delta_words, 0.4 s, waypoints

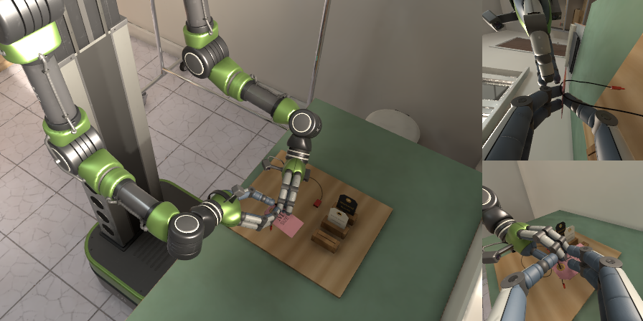R 83 904 591, 91 34 24, 25 0 -97, 14, tips 0 -16 146, 12 15 147, -12 14 146. L 118 931 603, -26 3 -97, -4 100 5, 0, tips 0 7 144, 12 -6 146, -12 -6 146. Base. Camera 1865, 1 78 63, 100 -1 0

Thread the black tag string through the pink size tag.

R left 7 near 2 open 1t500500500i500500500m500501500 L right 0t500491496i500508496m500510495 B500500500
